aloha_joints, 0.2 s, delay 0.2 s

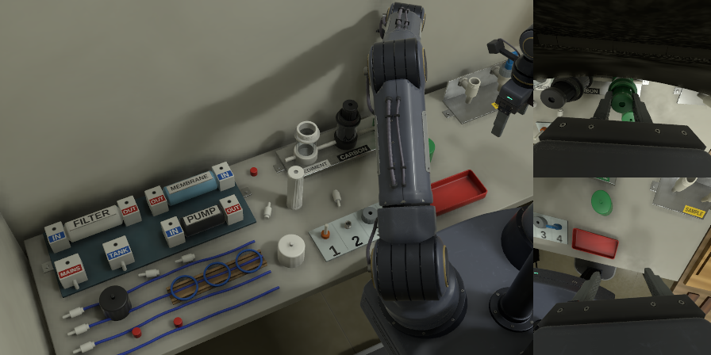R joints -50 2 -41 127 -22 56 2, 310 -214 223, -1 0 -100, 34 -94 0, 80. L joints -31 67 -2 59 -17 66 38, 551 -79 129, 0 0 -100, 0 -100 0, 35. Torso joints 569. Base. Camera -337 638 1281, 55 -24 -80, -41 -91 0
[-0.541, 1.162, -0.040, 1.025, -0.293, 1.151, 0.669, 0.32, -0.864, 0.038, -0.722, 2.220, -0.387, 0.985, 0.027, 0.72, 0.569, 0.000, 0.000, 0.000]

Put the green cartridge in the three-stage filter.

[-0.541, 1.163, -0.040, 1.024, -0.293, 1.152, 0.670, 0.45, -0.864, 0.038, -0.722, 2.220, -0.387, 0.985, 0.027, 0.72, 0.569, 0.000, 0.000, 0.000]
